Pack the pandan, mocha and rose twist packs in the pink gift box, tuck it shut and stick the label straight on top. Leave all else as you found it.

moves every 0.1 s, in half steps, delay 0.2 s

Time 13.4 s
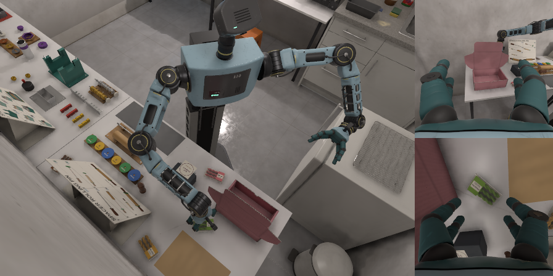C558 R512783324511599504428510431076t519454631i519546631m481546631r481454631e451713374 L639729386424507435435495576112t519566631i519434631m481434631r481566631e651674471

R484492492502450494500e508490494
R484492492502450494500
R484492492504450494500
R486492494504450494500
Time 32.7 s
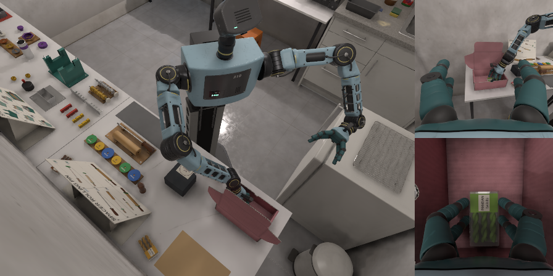C558 R560807347533591474439500421048t519468631i519532631m481534631r481467631e483707370 L639729386424507435435495575112t519566631i519434631m481434631r481566631e651674472

hold
Rt500495500i500505500m500485497r500515497
Rt500490500i500510500m500490498r500510498
Ri500509500m500492498r500508498
Rt500495500m500493499r500506499
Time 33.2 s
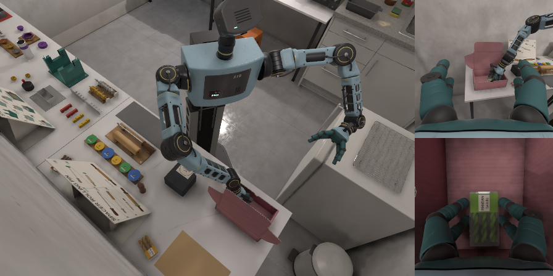C558 R560807347534591474439500421053t519465631i519534631m481534631r481467631e483708370 L639729386424507435435495576112t519566631i519434631m481434631r481566631e651674472

Rm500494499r500505499
Rm500495499r500504499
Rm500497500r500502500
Rm500498500r500501500
Rm500499500r500501500
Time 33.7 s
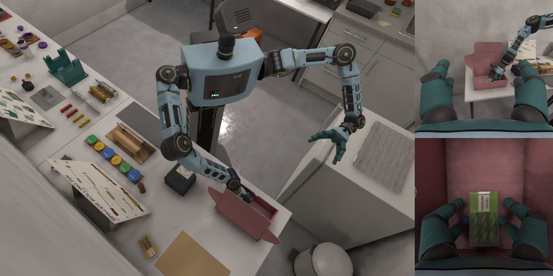C558 R560807347534591474439500421067t519459631i519541631m481534631r481466631e483708370 L639729386424507435435495576112t519566631i519434631m481434631r481566631e651674472

Rm500501500r500499500
Rm500502500r500498500
Rm500503500r500497500
Rm500504500r500496500
Rm500505500r500495500
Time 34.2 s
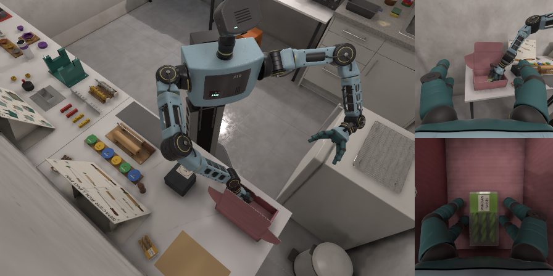C558 R560807347534591474439500421067t519459631i519541631m481536631r481464631e483708370 L639729386424507435435495576112t519566631i519434631m481434631r481566631e651674472

R498496502
R498482502
R498464502
R498440502
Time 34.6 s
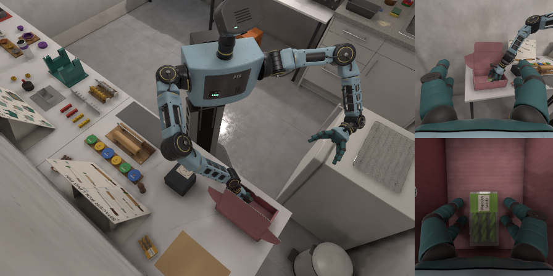C558 R560807347534591474439500421067t519459631i519541631m481540631r481459631e483708370 L639729386424507435435495576112t519566631i519434631m481434631r481566631e651674472

R498422500
R498400502e478432486
R494386506e472422487
R484392522502494502500e468422489
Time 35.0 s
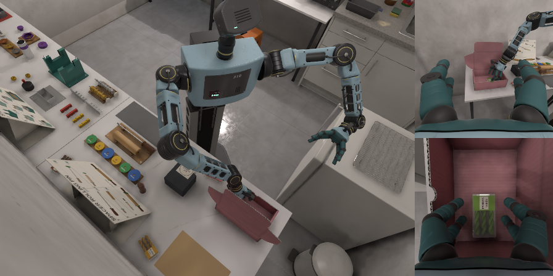C558 R560797347534590474439500421067t519459631i519541631m481541631r481459631e481703368 L639729386424507435435495576112t519566631i519434631m481434631r481566631e651674472

R471414543502488504500
R451448571504482506500
R434478593504478508500
R422500606504476508500
